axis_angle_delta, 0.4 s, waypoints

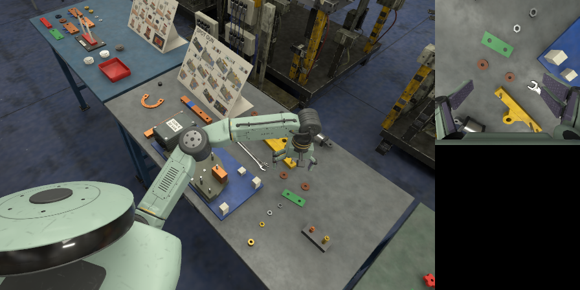R 691 -404 113, -1 1 -100, -17 99 1, 120. Base. Camera 39 -307 1005, 59 18 -79, 29 -96 0

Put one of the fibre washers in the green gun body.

position: 0.9 -5.6 -3.3; rotation: -0.38 -0.72 0.58 0.9
base: 0.0 0.0 0.0
